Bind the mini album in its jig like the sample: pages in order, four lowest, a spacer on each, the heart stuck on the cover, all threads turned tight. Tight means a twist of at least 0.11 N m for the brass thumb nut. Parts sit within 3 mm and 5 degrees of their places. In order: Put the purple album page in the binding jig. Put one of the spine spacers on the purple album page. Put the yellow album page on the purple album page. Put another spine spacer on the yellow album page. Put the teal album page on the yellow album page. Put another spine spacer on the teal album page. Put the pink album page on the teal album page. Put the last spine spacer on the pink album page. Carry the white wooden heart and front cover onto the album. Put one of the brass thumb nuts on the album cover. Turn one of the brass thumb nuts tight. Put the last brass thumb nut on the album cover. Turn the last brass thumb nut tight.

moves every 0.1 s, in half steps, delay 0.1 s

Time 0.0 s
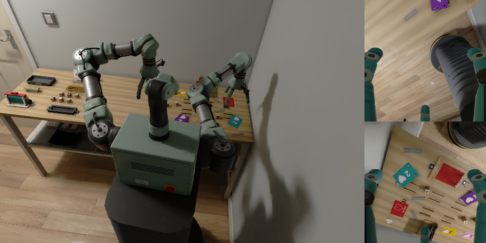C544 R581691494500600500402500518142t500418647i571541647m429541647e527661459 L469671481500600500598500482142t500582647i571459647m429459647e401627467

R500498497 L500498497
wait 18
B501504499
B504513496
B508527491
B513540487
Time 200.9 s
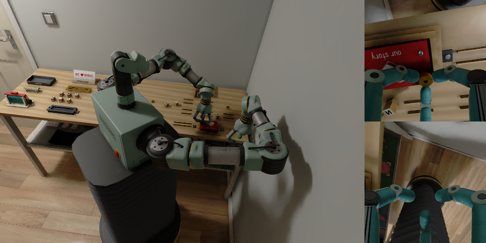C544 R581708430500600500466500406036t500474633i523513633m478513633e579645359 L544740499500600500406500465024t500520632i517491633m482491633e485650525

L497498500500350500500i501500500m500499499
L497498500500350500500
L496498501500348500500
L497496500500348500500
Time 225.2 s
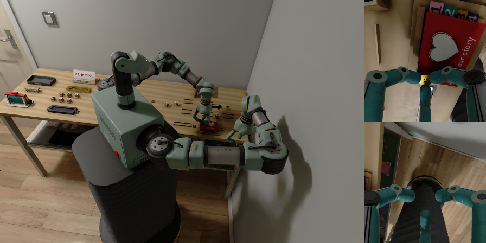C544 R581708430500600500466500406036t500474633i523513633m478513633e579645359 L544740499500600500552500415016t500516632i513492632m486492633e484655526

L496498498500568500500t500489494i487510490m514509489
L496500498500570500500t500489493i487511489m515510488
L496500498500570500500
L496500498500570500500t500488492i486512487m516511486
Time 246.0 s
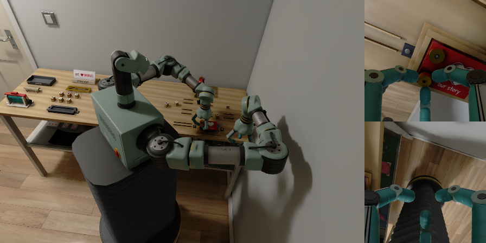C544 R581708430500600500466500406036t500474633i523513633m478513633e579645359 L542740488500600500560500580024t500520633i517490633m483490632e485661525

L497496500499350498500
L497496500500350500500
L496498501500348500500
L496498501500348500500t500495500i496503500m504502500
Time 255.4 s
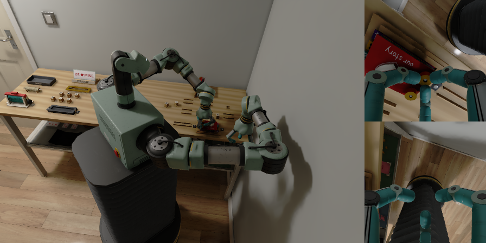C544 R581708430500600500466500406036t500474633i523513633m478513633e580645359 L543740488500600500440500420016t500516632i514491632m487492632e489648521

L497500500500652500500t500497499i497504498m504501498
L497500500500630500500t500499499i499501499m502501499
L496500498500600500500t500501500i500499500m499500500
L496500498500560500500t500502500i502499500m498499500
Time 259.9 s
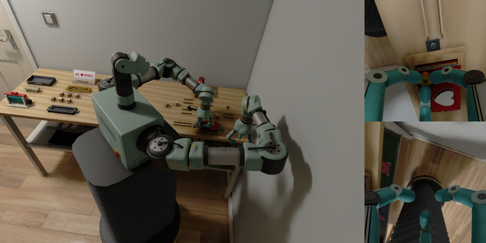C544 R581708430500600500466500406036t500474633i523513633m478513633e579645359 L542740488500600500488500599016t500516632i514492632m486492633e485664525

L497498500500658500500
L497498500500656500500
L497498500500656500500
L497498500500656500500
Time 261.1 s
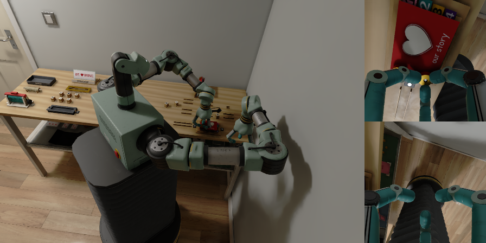C544 R581708430500600500466500406036t500474633i523513633m478513633e579645359 L543740488500600500555500417016t500516633i514492633m486492633e488651522

L496498501500658500500
L497498500500656500500
L497498500500656500500
L497498500500656500500m506504496
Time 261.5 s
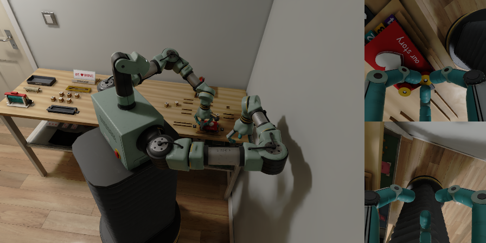C544 R581708430500600500466500406036t500474633i523513633m478513633e579645359 L542740488500600500469500405016t500516633i514492633m486492633e489649521

L497498500500658500500
L497498500500658500500t500495497i495504497m507505495
L498498501500644500500t500497499i497502499m504502498
L498498501500616500500t500499500i500500501m501500500
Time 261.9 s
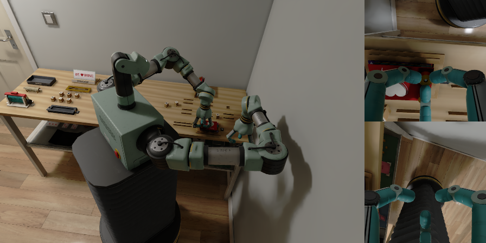C544 R581708430500600500466500406036t500474633i523513633m478513633e579645359 L542740488500600500403500474016t500516633i513492633m486492633e489646520

L497498502500578500500t500502500i501499500m499499500
L497500502500542500500t500503500i503498500m497498500
Lt500504500i504498500m496498500
L497498500i503499500
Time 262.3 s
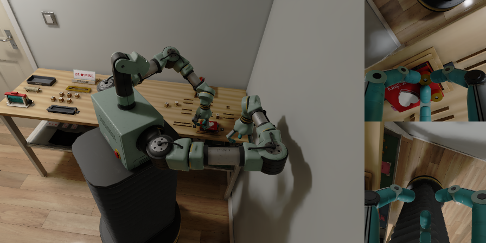C544 R581708430500600500466500406036t500474633i523513633m478513633e579645359 L542740488500600500400500508021t500519633i516491633m484491633e489646520

hold
hold
hold
L497498500
L497498500500476500500
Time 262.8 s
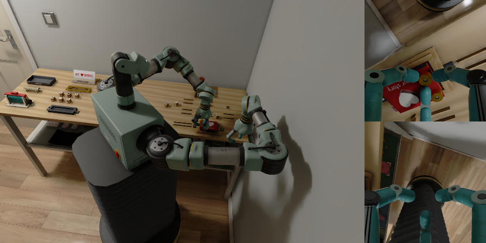C544 R581708430500600500466500406036t500474633i523513633m478513633e579645359 L542740488500600500400500508024t500520633i517490633m482490633e490646519

L497498500500430500500
L497498500500386500500
L497498500500358500500
L496498501500350500500
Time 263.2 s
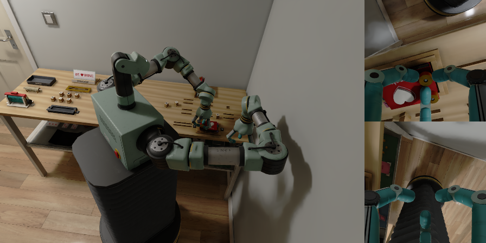C544 R581708430500600500466500406036t500474633i523513633m478513633e579645359 L543740488500600500402500479024t500520633i517490633m482490633e489646520

L496498501500348500500
L497498500502350499500
L497498500500350500500
L497498500500350500500
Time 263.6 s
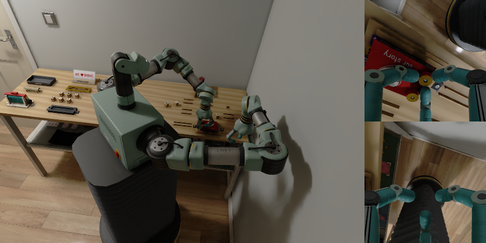C544 R581708430500600500466500406036t500474633i523513633m478513633e579645359 L542740488500600500461500408024t500520633i517490633m482490633e489649521

L498498501499350498500
L497496502502350499500
L496498501502348499500
L497496500500348500500
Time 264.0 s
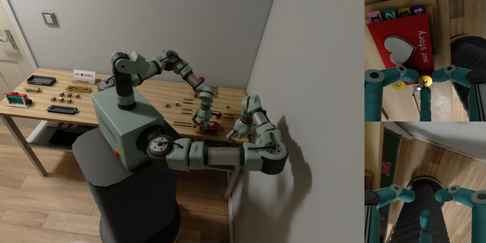C544 R581708430500600500466500406036t500474633i523513633m478513633e579645359 L543740488500600500534500406024t500520633i517490633m482490633e488651522

L496498498500348500500
L497496500500350500500
L497498500500350500500
L497498500500350500500
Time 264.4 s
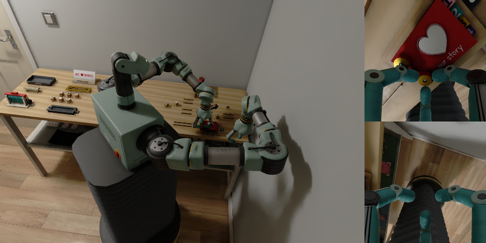C544 R581708430500600500466500406036t500474633i523513633m478513633e579645359 L542740488500600500597500475024t500520633i517490633m482490633e487654523

L497498500500350500500
L497498500500350500500
L496498501500350500500
L498498501502348499500
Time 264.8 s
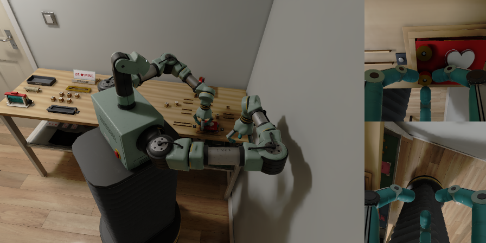C544 R581708430500600500466500406036t500474633i523513633m478513633e579645359 L542740488500600500583500556024t500520633i517490633m482490633e486659524

L496498501500348500500
L497498500500348500500
L497498500500350500500
L497498500500350500500
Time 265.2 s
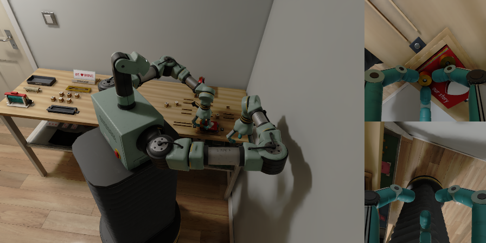C544 R581708430500600500466500406036t500474633i523513633m478513633e579645359 L542740488500600500522500598024t500520633i517490633m482490633e485662525

L497498500500350500500
L497498500500350500500t500494500i495503500m505502500
L497498500500350500500e496532498
L498496501500400500500t500494500m505503500
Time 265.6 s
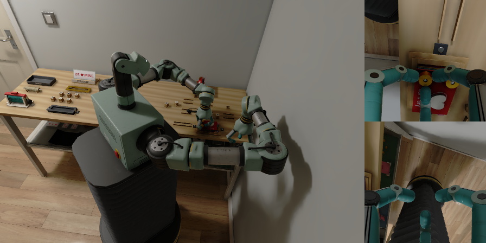C544 R581708430500600500466500406036t500474633i523513633m478513633e579645359 L542740488500600500441500581023t500519633i516491633m483491633e484668526

L497496502500490500500t500500499i499500499m501501499
L498498501500580500500t500497497i494503496m505504496
L497500500500632500500
L497498500500648500500t500496498m506503497
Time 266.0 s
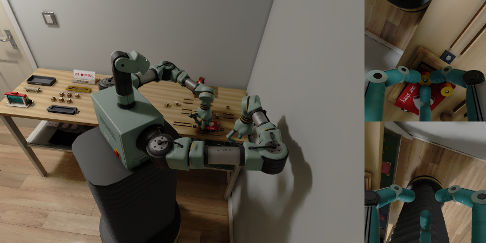C544 R581708430500600500466500406036t500474633i523513633m478513633e579645359 L542740488500600500429500570016t500516633i513492633m486492633e484667526

L497498500500650500500
L497498500500652500500
L497498500499652498500i495504497
L497498500499652498500
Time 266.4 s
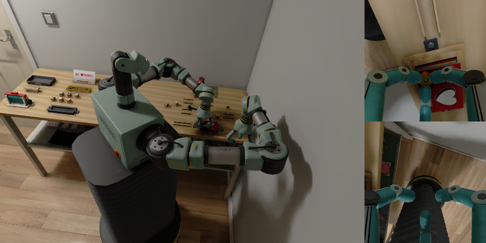C544 R581708430500600500466500406036t500474633i523513633m478513633e579645359 L542740488500600500506500600016t500516633i513492633m486492633e485662525

L497498500499652498500t500495497i494504496m507503496
L497498500500652500500t500494497i493505495m508504495
L497498500500652500500
L497498500500650500500t500493496i491506494m509505494
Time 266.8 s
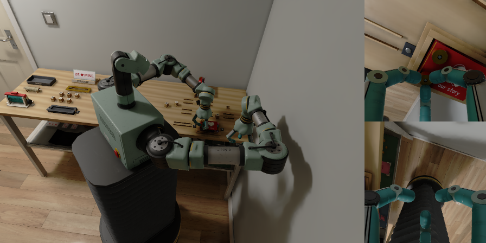C544 R581708430500600500466500406036t500474633i523513633m478513633e579645359 L542740488500600500573500569016t500516633i513492633m486492633e486658524

L497498500500650500500
L497498500500650500500t500492496i490507493m510506493
L497498500500652500500t500492495m511506492
L497498500499652498500t500491495i489508492m512506491
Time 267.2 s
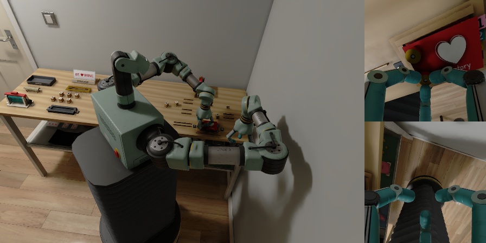C544 R581708430500600500466500406036t500474633i523513633m478513633e579645359 L543740488500600500599500490015t500516633i513492633m486492633e487654523

L496498501499652498500
L496498501499626498500t500490494i487508491m513507490
L496498501500580500500i487509490m514508489
hold
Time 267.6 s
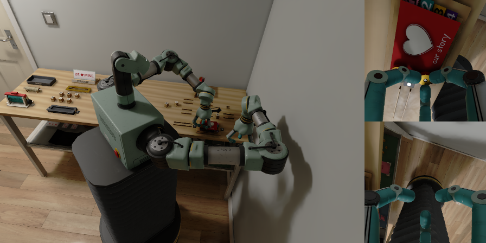C544 R581708430500600500466500406036t500474633i523513633m478513633e579645359 L543740488500600500559500419015t500516633i514492633m486492633e488651522

Lt500489493i486510489m515509488
Lt500488492i485510488
Li484510488m516509487
L497498500500504500500t500487491i484511487m517510486
L497498500500524500500
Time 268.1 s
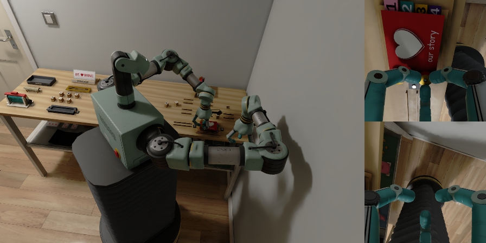C544 R581708430500600500466500406036t500474633i523513633m478513633e579645359 L542740488500600500545500411015t500516633i514492633m486492633e488650522

L497500500500546500500t500486491i482511486m518510485
L497500500500564500500
L497500500500572500500
L497500500500574500500
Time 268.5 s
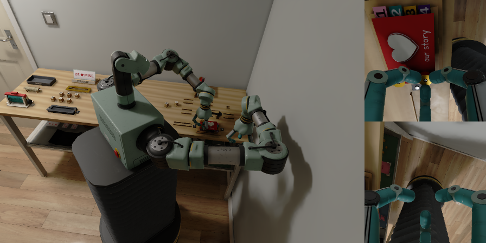C544 R581708430500600500466500406036t500474633i523513633m478513633e579645359 L542740488500600500522500402015t500516633i513492633m486492633e488650522

L496502501500576500500
L496502501500576500500
L496502501500576500500
L496502501500576500500
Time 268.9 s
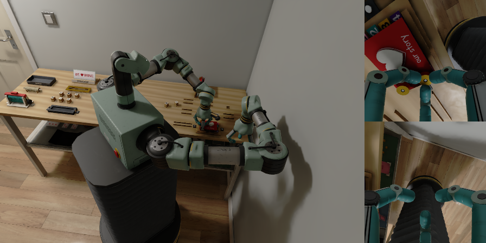C544 R581708430500600500466500406036t500474633i523513633m478513633e579645359 L543740488500600500485500401015t500516633i513492633m486492633e489649521

L496502501500574500500i483512486m519510484
L496502501500574500500
L496502501500574500500
L496502501500576500500
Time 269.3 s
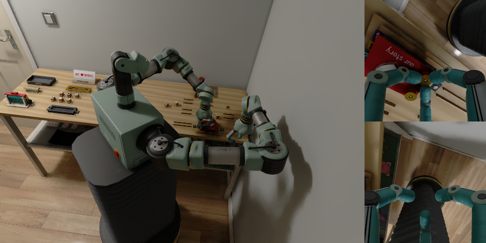C544 R581708430500600500466500406036t500474633i523513633m478513633e579645359 L542740488500600500446500416015t500516633i513492633m486492633e489648521

L496502501500576500500
L496502501500576500500
L496502501500576500500
L497502502500576500500t500486490i484513486
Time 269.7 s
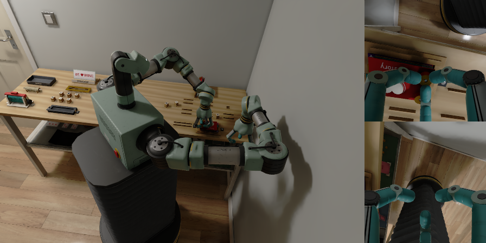C544 R581708430500600500466500406036t500474633i523513633m478513633e579645359 L542740488500600500413500451015t500516633i512491633m485493633e489646520

L497502502500572500500
L497502502500560500500
L497502502500544500500i486514486
L497502502502532499500
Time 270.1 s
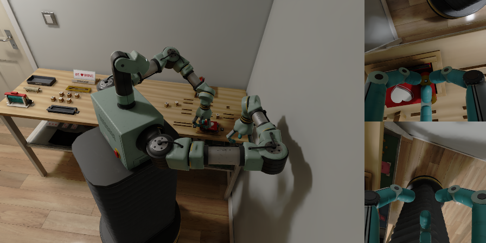C544 R581707430500600500466500406036t500474633i523513633m478513633e579645359 L542740488500600500401500484015t500516633i512491633m485493633e490646520

L497498500500490500500
hold
hold
L497498500
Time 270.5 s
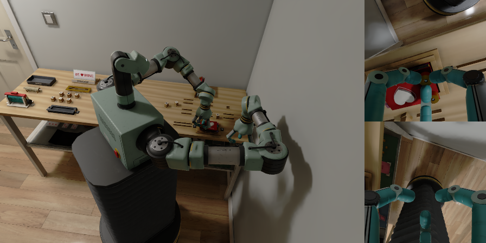C544 R581708430500600500466500406036t500474633i523513633m478513633e579645359 L542740488500600500401500486015t500516633i513492633m486493633e490646520

hold
Lt500492495i491508493m512505492
Lt500499500i499501500m501501500
Lt500502500i501499500m499499500
Lt500503500i503499500m498499500
Lt500504500i504498500m496498500
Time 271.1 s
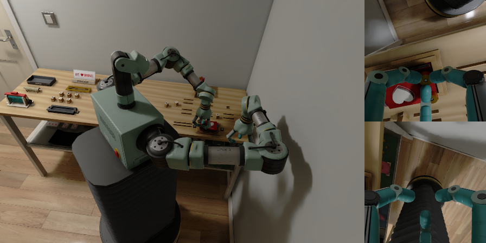C544 R581707430500600500466500406036t500474633i523513633m478513633e579645359 L542740488500600500401500485016t500516634i513492633m486493633e490646520

Lt500504500i504498500m496498500
Lm497498500
Lm499499500
L497494500500492500500t500503500i503498500m498498500
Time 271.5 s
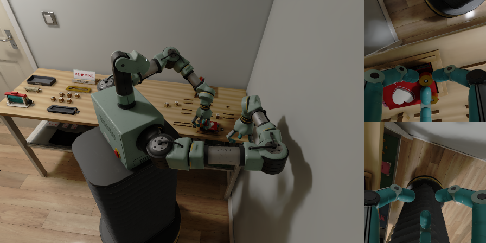C544 R581708430500600500466500406036t500474633i523513633m478513633e579645359 L542740488500600500401500485025t500521633i517490633m482491633e490646520

L497486500500478500500t500502499
L497472500500464500500m499499499
L496452501500454500500
L496430501500452500500
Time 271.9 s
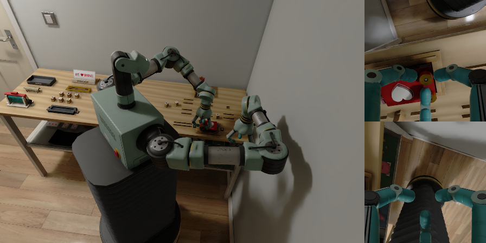C544 R581708430500600500466500406036t500474633i523513633m478513633e579645359 L543739488500600500403500476030t500523633i520488633m480489633e489645520

L496408501500450500500
L497396500499452498500
L497396500500452500500
L497414500500458500500
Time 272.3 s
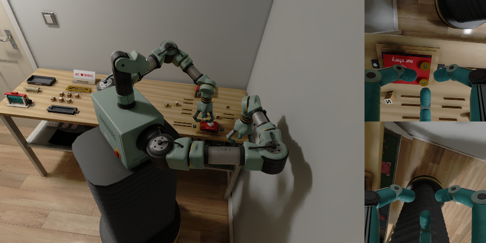C544 R581708430500600500466500406036t500474633i523513633m478513633e579645359 L542724488500600499415500447030t500523632i520488633m480489632e485634520

L496446501
hold
hold
hold
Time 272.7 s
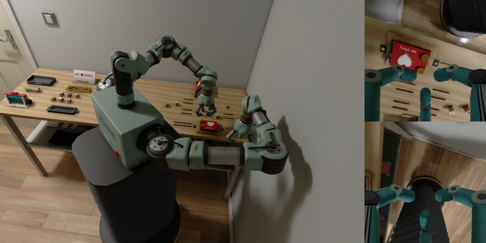C544 R581707430500600500466500406036t500474633i523513633m478513633e579645359 L542715488500600500424500435030t500523632i520488633m480489632e484630520

hold
hold
L497498500
hold
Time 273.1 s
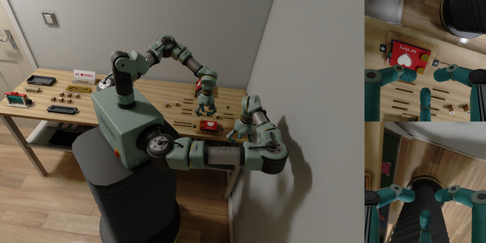C544 R581708430500600500466500406036t500474633i523513633m478513633e579645359 L542715488500600500424500435030t500523632i520488633m480489632e484630520

hold
hold
hold
hold
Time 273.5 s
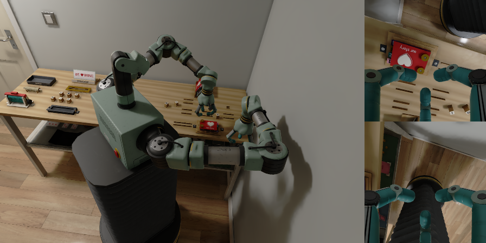C544 R581708430500600500466500406036t500474633i523513633m478513633e579645359 L542715488500600500424500435030t500523632i520488633m480489632e484630520

done
